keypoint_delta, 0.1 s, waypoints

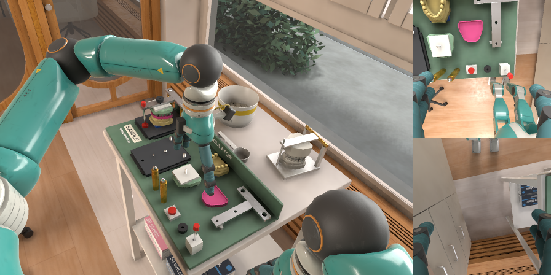R 146 472 161, 0 100 0, -41 0 91, 126, tips 0 -75 146, 12 74 147, -12 74 147. L 8 473 464, 0 100 0, 45 0 -90, 126, tips 0 74 146, 12 -73 147, -12 -73 147. Camera 1553, 5 65 76, 100 -7 0

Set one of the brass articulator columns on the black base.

R500500501499500499500500500 L497501503500501515502501486t500489500i500511500m500511500
